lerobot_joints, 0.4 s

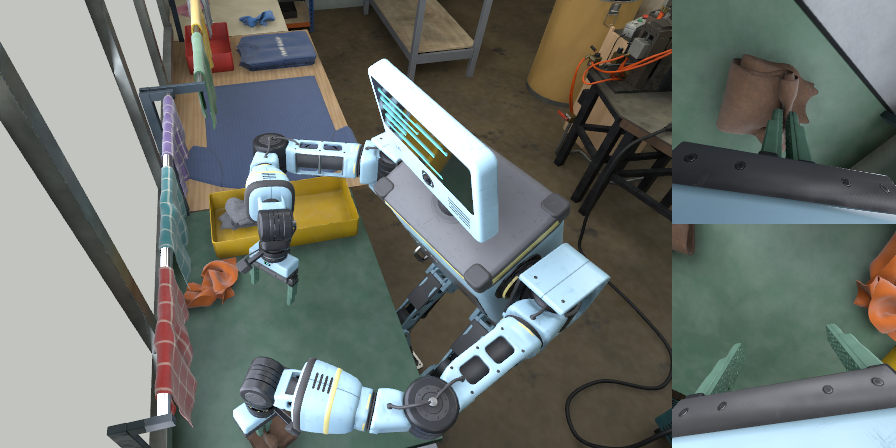R joints 118 46 -78 116 -94 93 -135, 490 -183 145, 17 7 -98, 40 -92 0, 100. L joints 113 8 -84 56 -105 86 -35, 657 62 47, 13 2 -99, 98 11 13, 6. Torso joints 366. Base. Camera 714 411 1086, -38 -55 -75, -83 55 2
{"right_j1.pos": 118.0, "right_j2.pos": 46.0, "right_j3.pos": -78.1, "right_j4.pos": 115.9, "right_j5.pos": -94.2, "right_j6.pos": 92.9, "right_j7.pos": -134.6, "right_grip.pos": 91, "left_j1.pos": 112.7, "left_j2.pos": 7.9, "left_j3.pos": -84.0, "left_j4.pos": 56.5, "left_j5.pos": -105.1, "left_j6.pos": 85.7, "left_j7.pos": -35.1, "left_grip.pos": 6, "t1.pos": 365.9, "forward.pos": 0.0, "left.pos": 0.0, "turn_left.pos": 0.0}

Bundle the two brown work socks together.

{"right_j1.pos": 118.0, "right_j2.pos": 46.0, "right_j3.pos": -78.1, "right_j4.pos": 115.9, "right_j5.pos": -94.2, "right_j6.pos": 92.9, "right_j7.pos": -134.5, "right_grip.pos": 91, "left_j1.pos": 112.7, "left_j2.pos": 7.8, "left_j3.pos": -84.5, "left_j4.pos": 56.6, "left_j5.pos": -106.6, "left_j6.pos": 84.1, "left_j7.pos": -34.7, "left_grip.pos": 27, "t1.pos": 365.9, "forward.pos": -0.1, "left.pos": 0.2, "turn_left.pos": 0.0}
